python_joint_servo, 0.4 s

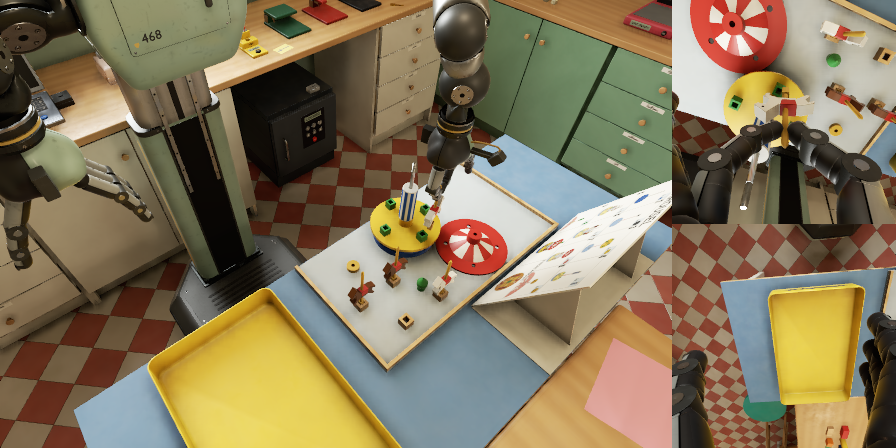R joints 145 54 -129 125 -80 29 62, 425 -298 396, 0 0 -100, 0 100 0, 126, tips 0 -75 145, 23 74 147, 0 74 147, -23 74 147. L joints 111 37 -127 93 -65 15 -110, 570 268 224, 0 1 -100, 28 -96 -1, 2, tips 0 12 145, 23 -87 140, 0 -8 147, -23 -94 137. Torso joints 796. Base. Camera 913 -256 811, -52 40 -76, 62 78 -2
right.servo_j([2.535, 0.939, -2.250, 2.174, -1.403, 0.510, 1.090])
right.gripper.move(0.126)
right.move_thumb(0.000, -0.075, 0.145)
right.move_index(0.023, 0.074, 0.147)
right.move_middle(0.000, 0.074, 0.147)
right.move_ring(-0.023, 0.074, 0.147)
left.servo_j([1.940, 0.642, -2.217, 1.625, -1.143, 0.262, -1.913])
left.gripper.move(0.002)
left.move_thumb(0.000, 0.012, 0.145)
left.move_index(0.023, -0.087, 0.140)
left.move_middle(0.000, -0.008, 0.147)
left.move_ring(-0.023, -0.094, 0.137)
torso.move(0.796)
base.move(0.000, 0.000, 0.000)

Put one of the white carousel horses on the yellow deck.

right.servo_j([2.534, 0.939, -2.250, 2.174, -1.403, 0.508, 1.090])
left.servo_j([1.894, 0.685, -2.219, 1.672, -1.116, 0.198, -2.263])
left.gripper.move(0.000)
left.move_thumb(0.000, 0.007, 0.144)
left.move_middle(0.000, -0.002, 0.143)
left.move_ring(-0.023, -0.095, 0.136)
